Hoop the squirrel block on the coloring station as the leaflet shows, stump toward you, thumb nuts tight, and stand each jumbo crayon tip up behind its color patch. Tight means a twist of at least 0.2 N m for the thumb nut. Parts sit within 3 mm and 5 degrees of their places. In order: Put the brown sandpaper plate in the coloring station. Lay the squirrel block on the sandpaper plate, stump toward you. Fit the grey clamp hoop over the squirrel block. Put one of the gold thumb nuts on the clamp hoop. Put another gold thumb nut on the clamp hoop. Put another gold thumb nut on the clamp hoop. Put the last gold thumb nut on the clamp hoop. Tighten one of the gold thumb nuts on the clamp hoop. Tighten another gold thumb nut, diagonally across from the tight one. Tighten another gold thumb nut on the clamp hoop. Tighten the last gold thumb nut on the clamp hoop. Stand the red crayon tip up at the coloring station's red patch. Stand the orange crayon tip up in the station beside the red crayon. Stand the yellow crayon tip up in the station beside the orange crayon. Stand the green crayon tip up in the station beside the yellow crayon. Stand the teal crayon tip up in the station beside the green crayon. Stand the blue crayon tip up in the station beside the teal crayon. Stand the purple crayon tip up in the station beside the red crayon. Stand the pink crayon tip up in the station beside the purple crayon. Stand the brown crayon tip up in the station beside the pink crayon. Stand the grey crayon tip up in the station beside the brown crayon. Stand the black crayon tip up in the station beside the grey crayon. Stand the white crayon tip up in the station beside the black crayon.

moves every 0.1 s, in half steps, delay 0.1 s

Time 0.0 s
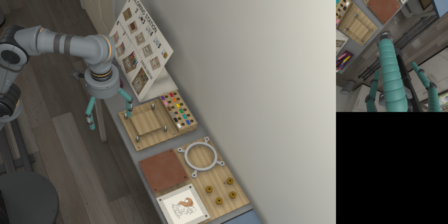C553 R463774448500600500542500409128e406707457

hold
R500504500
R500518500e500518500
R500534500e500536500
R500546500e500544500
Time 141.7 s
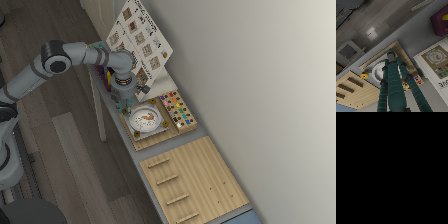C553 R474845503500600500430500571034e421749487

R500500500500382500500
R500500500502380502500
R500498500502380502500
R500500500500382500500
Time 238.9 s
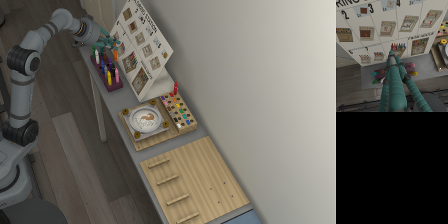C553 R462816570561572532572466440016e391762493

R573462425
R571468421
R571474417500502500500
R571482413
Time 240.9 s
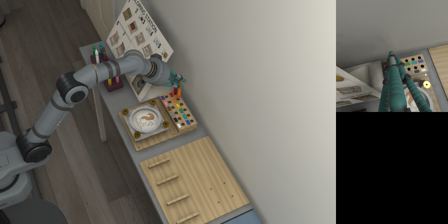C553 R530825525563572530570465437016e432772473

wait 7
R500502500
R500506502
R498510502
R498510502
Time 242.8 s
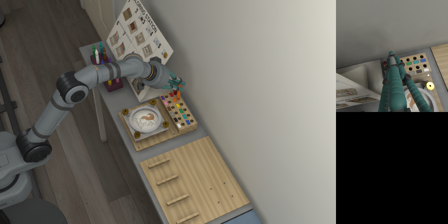C553 R529830526563572530570465437016e432772474

R500510500
R500510500
R500510500
R500512500
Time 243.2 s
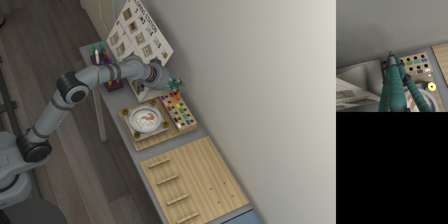C553 R529833526563572530570465437016e433773474

R500508500
R500504500
hold
hold
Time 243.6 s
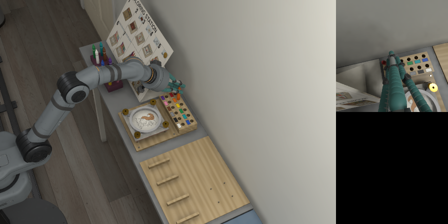C553 R529834526563572530570465437016e433773474

hold
R500500500500500500510
R500500500500500500505
hold
hold
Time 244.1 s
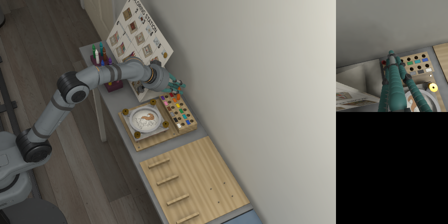C553 R529834526563572530570465437022e433773474

R494494496
R484482493
R471468487
R459462486
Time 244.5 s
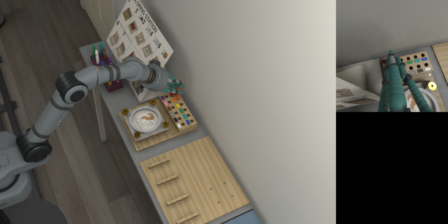C553 R528833525563572530570465437022e431771473

R442462488500500502503
R422466495
R408476504
R400486512
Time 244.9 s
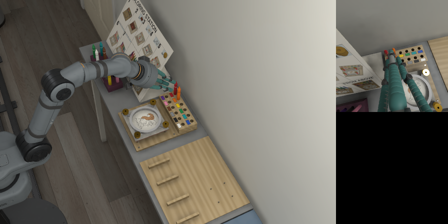C553 R516825523563572530570465437025e420763469

R399494518498498502500
R401500524
R403504526
R401504530
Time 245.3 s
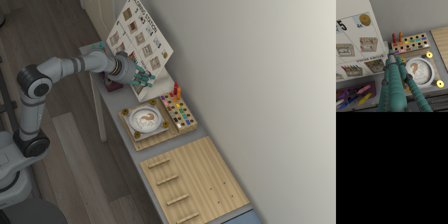C553 R492823527562572531571465438025e399757467

R401504530498500500500
R401506530498498500500
R403508530
R403508532500500502500
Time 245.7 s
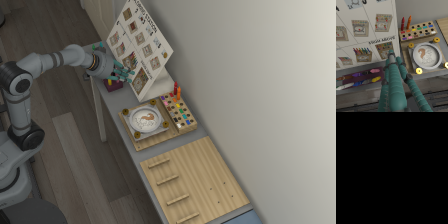C553 R473823533562571532571465439025e388755468

R407508532
R415512531
R435516529
R459518524
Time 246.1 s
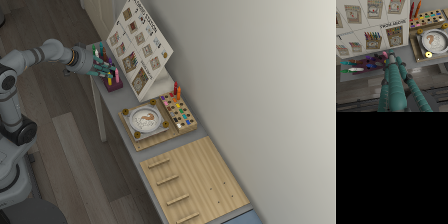C553 R453825539562571532571465439025e376755469

R481516515498498502500
hold
hold
R500500502
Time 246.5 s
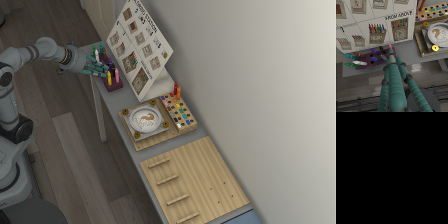C553 R447828543561572532572465440025e373755472

hold
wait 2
R500500498
hold
hold
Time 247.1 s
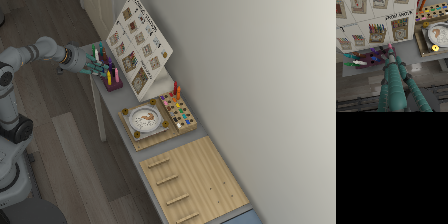C553 R447828543561572532572466440025e374755472

hold
R508510506
R516522509502500498500
R520528511
R518526511
